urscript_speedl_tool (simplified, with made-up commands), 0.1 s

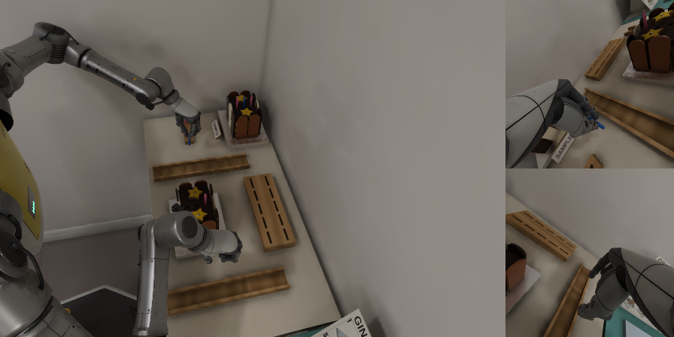R -12 916 468, 0 100 0, 97 0 25, 38, tips 12 13 134, 16 88 135, 7 47 80, -11 43 71. L -169 969 997, 1 100 0, -97 1 26, 0, tips 17 -42 135, 26 -56 136, 7 -56 136, -11 -45 65. Base. Camera 1105, 6 75 65, 100 -8 0

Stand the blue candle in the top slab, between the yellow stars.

right: speedl(in_tool([0.000, 0.000, 0.000, 0.00, 0.00, 0.00]), a=5)
right: rq_move(162)
right: set_thumb([0.000, 0.000, 0.000])
right: set_index([0.000, 0.000, 0.000])
right: set_middle([0.000, 0.000, 0.000])
right: set_ring([0.000, 0.000, 0.000])
left: speedl(in_tool([0.182, -0.112, -0.072, 0.03, -0.02, 0.62]), a=5)
left: rq_move(255)
left: set_thumb([0.000, 0.000, 0.000])
left: set_index([0.000, 0.000, 0.000])
left: set_middle([0.000, 0.000, 0.000])
left: set_ring([0.000, 0.000, 0.000])
set_base([0.000, 0.000, 0.00])
